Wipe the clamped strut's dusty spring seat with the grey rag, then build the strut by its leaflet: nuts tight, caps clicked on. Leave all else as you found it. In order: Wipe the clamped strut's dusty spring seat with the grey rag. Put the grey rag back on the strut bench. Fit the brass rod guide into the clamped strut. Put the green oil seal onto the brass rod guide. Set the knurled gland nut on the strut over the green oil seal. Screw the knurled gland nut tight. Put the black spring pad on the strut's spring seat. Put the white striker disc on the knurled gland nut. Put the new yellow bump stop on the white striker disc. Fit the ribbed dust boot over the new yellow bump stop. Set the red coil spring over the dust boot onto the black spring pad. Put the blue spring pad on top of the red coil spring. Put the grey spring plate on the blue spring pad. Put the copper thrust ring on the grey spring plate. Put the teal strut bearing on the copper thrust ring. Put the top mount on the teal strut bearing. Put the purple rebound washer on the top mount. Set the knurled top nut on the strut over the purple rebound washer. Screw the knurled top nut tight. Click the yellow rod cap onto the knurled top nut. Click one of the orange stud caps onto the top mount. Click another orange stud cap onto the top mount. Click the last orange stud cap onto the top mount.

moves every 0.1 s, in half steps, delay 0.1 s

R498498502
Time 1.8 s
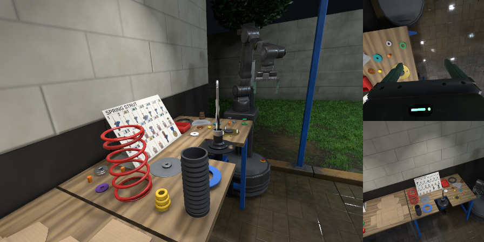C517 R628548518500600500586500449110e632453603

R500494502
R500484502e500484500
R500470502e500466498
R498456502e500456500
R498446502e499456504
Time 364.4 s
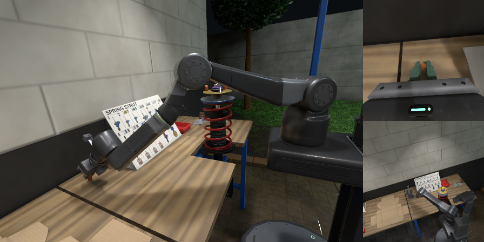C517 R399592401438571533547500588015e510498386

R565416508500514500500
R581414512500518500500
R590418514500520500500
R596424515502522500500
R601428516502522500500
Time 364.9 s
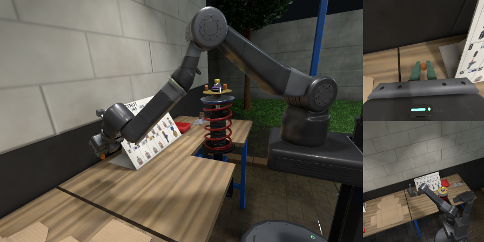C517 R420571403443571543561500580015e523471386

R603432520500524500500
R606436523500524498500
R606440523500524498500
R608442523500524500500
R608444525500524500500
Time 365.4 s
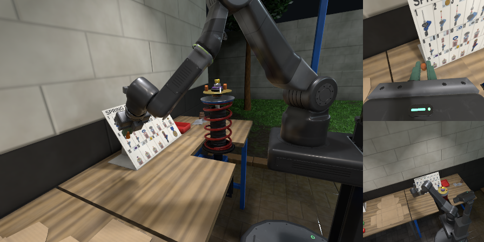C517 R445555408453571552575501567015e537454387

R611444527500524498500
R611448527500524498500
R611448527502524500500
R611450527502524500500
R613450526500524498500
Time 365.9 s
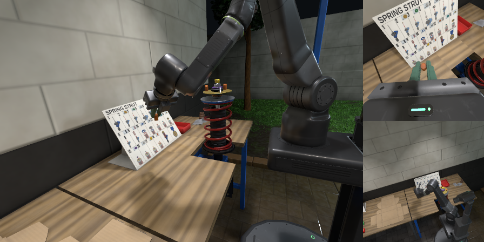C517 R474541415464570561587501550015e557437389

R613450526500524498500
R613450526500524500500
R613452526500524500500
R613452526500524498500
R611450527500524498500
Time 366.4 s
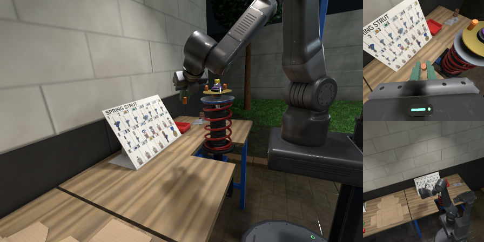C517 R504528422478571567595501530015e581426394

R611450527502524498500
R609450527502524498500
R602450526500522500500
R588454525500518500500
R569462522500514498500
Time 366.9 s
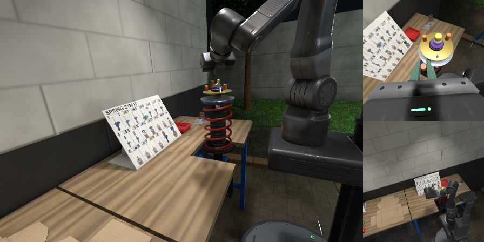C517 R532515429492571570599501510015e607421402

R546476516500510498500
R528490511
R513498506502504500500
hold
hold
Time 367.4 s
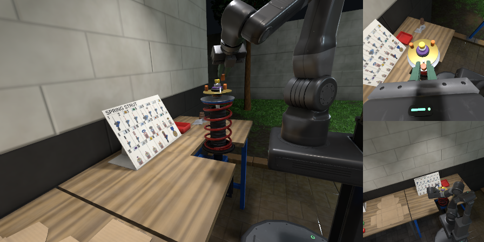C517 R542510432497570571600500504015e619421407

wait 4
R498500500
hold
hold
hold
R500510520
R497520541
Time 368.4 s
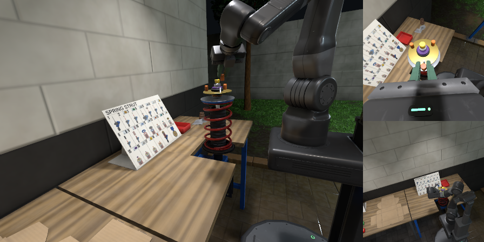C517 R541511432497571571600500504015e618421406

R498522543
R498516533
R499508518
hold
hold
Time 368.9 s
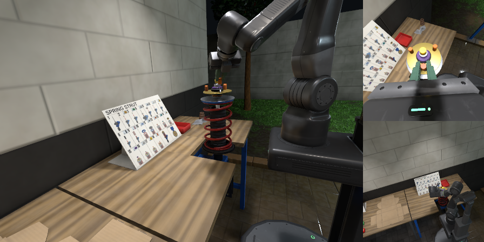C517 R541515440497571571600500504015e616421405

hold
R500512500498500498500
R500524500
R500528500
R500526500
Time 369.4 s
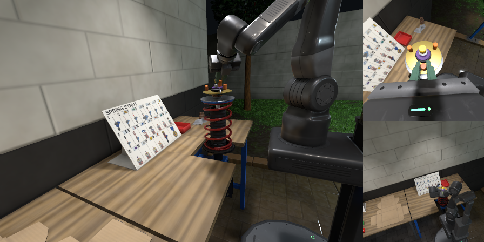C517 R541519440498571570600500504015e613421404

R500526500
R498524502
R500512500
hold
hold
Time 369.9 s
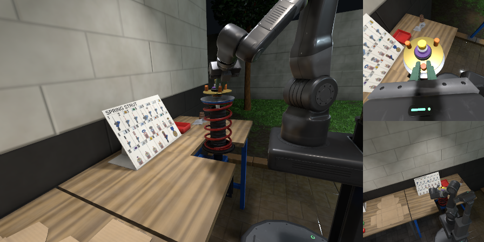C517 R541523440498571570600500504015e610421403

hold
R500506500
R500512500
R500518502
R500522502
hold
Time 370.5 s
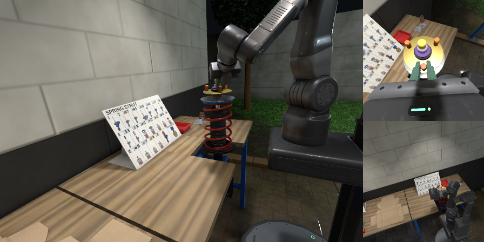C517 R541524440497570571600500504015e608421403

R500520502
hold
hold
R500506502
R500494502
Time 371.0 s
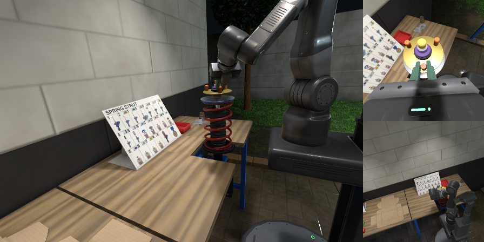C517 R541524440497570572600500504015e608421403

R500490502
hold
hold
hold
R500496500502500500510
R500496500502500500509
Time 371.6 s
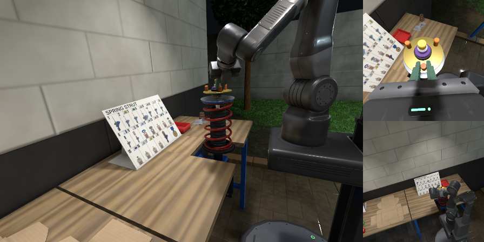C517 R541523440498572570600500504015e610421404

hold
hold
hold
hold
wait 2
R500476500
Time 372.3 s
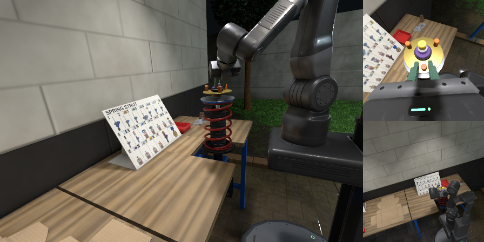C517 R541523440498571570600500504024e610421404

R502450498500500500540
R503434483500500500540
R502426465500500500540
R500420447500500500540
R503420438500500500540
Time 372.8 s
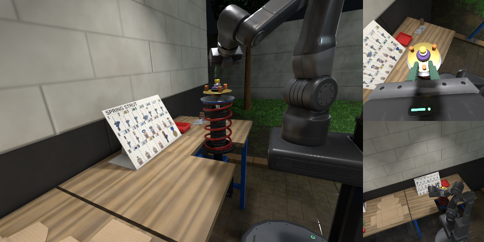C517 R541510436498571570600500504034e619421406

R504428442500500500540
R503438451500500500540
R501454463500500500540
R500468476500500500525
R500484488
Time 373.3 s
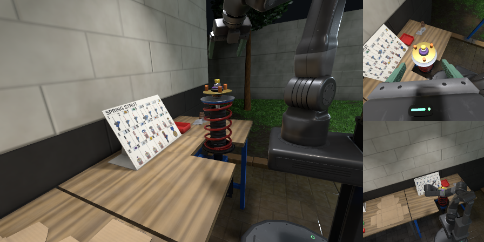C517 R542491421497571570600500504110e625422411

hold
hold
hold
hold
hold
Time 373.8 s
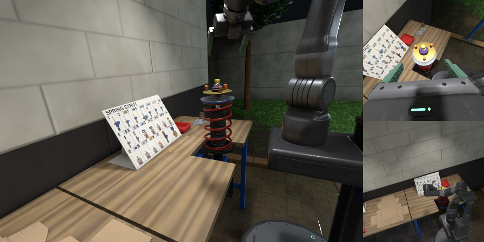C517 R542489420497571570600500504110e625422411

hold
hold
hold
hold
hold
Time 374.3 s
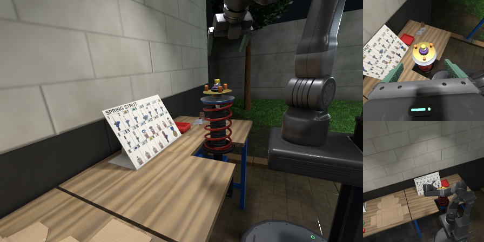C517 R542489420497571570600500504110e624422411

done
